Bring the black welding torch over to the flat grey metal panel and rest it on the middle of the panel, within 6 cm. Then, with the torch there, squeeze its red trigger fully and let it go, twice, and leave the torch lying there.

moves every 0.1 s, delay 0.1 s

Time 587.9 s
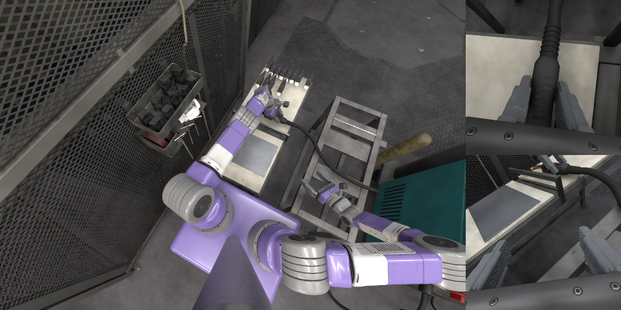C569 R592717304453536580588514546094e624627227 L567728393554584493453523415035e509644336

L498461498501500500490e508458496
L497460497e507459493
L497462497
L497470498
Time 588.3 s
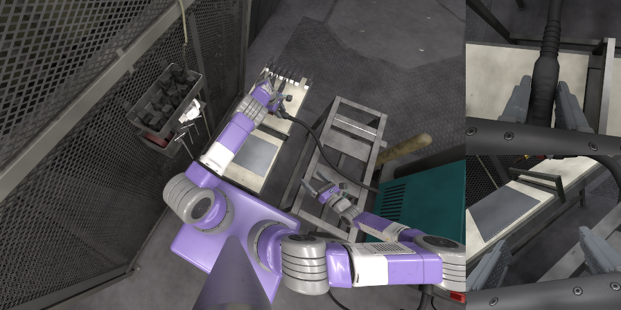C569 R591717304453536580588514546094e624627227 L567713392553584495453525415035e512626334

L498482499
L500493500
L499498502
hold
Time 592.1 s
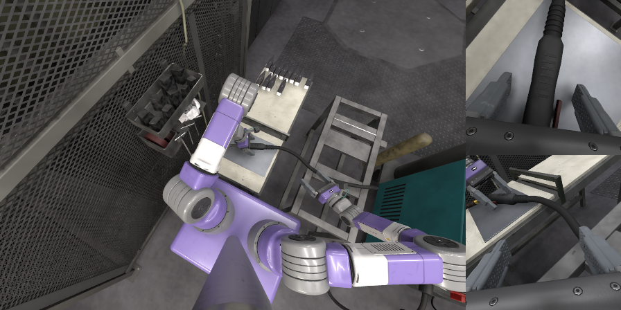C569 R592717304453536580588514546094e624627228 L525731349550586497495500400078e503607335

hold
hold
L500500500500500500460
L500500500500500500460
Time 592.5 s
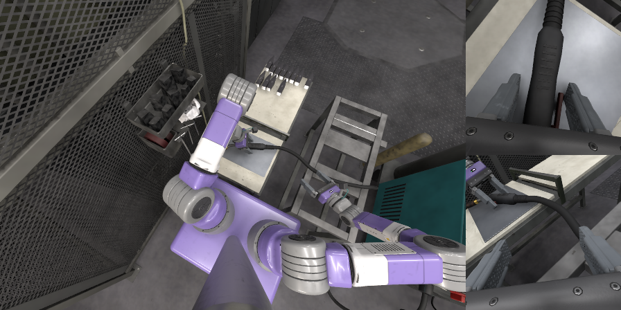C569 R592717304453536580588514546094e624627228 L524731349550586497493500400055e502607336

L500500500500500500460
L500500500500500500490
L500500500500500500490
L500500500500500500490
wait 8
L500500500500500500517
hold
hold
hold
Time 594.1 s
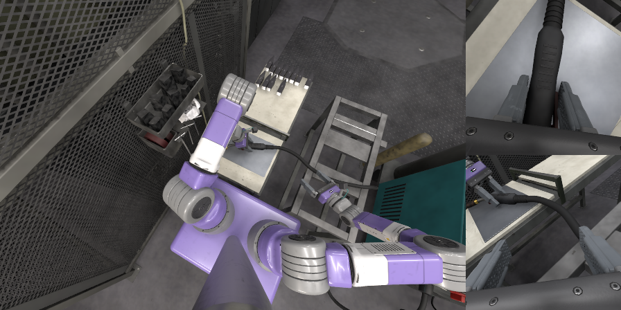C569 R592717304453536580588514546094e624627228 L524731349550586497493500400041e502607336

hold
hold
L500499500500500500460
L500500500500500500460
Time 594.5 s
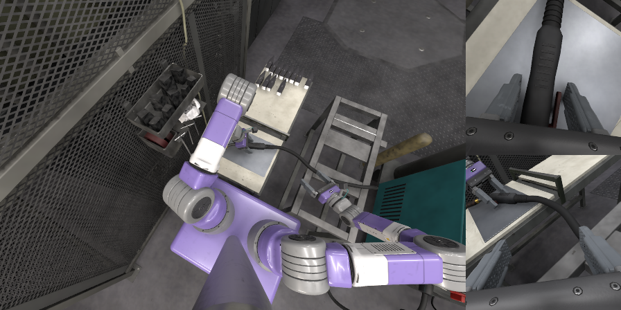C569 R592717304453536580588514546094e624627228 L524731349550586497493500400058e502607336

L500500500500500500460
hold
L500500500500500500460
L500500499500500500490
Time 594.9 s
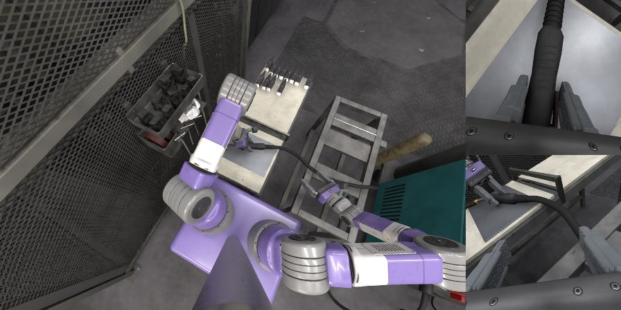C569 R592717304453536580588514546094e624627228 L524731349550586497493500400041e502607336

L500500499500500500490
L500500499500500500490
L500500499500500500490
hold
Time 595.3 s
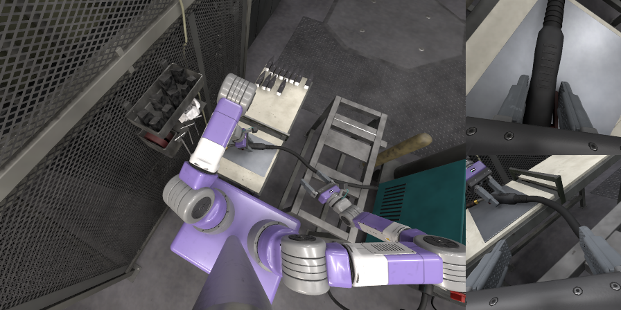C569 R592717304453536580588514546094e624627228 L524731349550586497494500400041e502607336

L500500500
hold
hold
hold
hold
L500500500500500500523
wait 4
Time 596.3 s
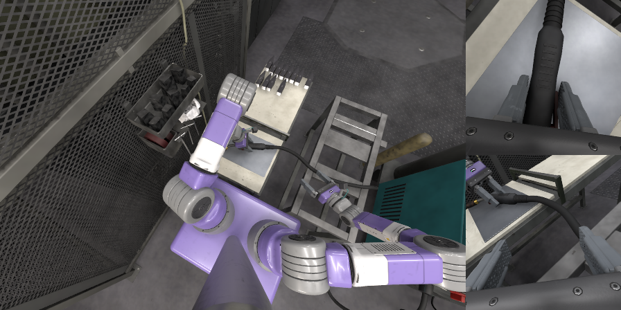C569 R592717304453536580588514546094e624627228 L524731349550586497494500400047e502607336

hold
hold
hold
L499495500500500500503
L497485500
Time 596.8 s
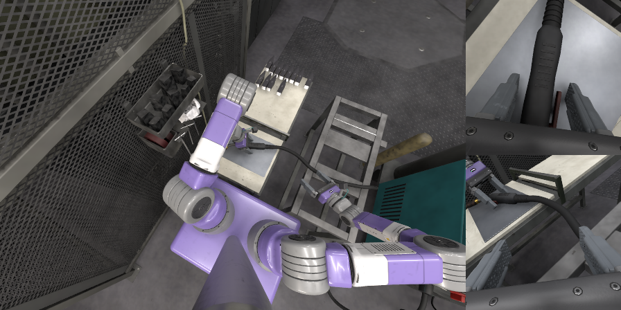C569 R592717304453536580588514546094e624627228 L524731349550586497494500400067e502607336

L496474500500500500509
L496465500e495468486
L497462500500501501512
L499464500
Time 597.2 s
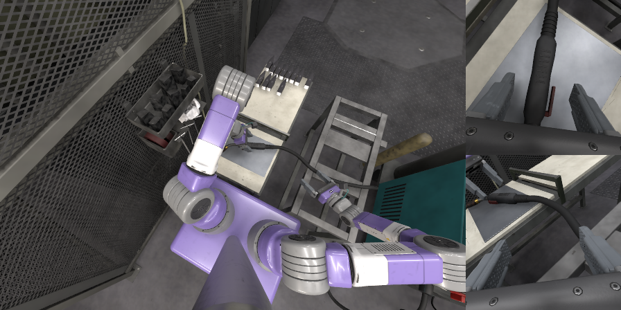C569 R592716304453536580588514546094e624627228 L522718349550586497494500400083e499597332

L500470500500500500506
L500478500
L500487500
L500495500
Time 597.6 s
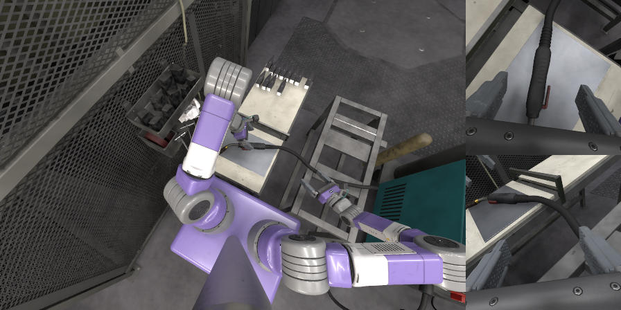C569 R592716304453536580588514546094e624627228 L522706349550587497493500400094e496585326

hold
hold
L500500500
hold
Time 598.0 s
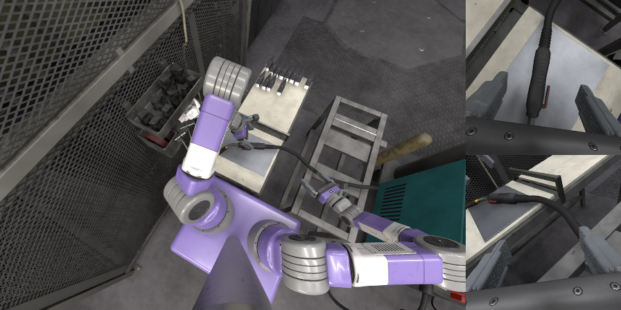C569 R592716304453536580588514546094e624627228 L522705349550587497493500400094e495584325

hold
hold
hold
hold
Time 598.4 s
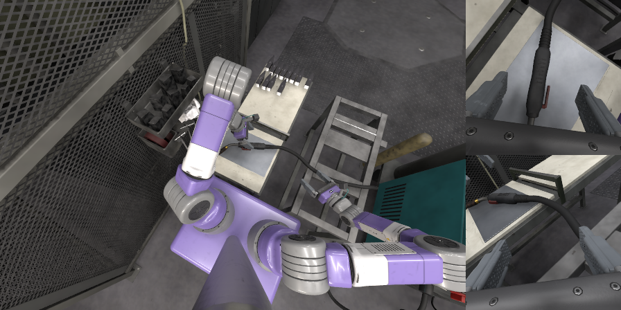C569 R592716304453536580588514546094e624627228 L522705349550587497493500400094e495584325

done
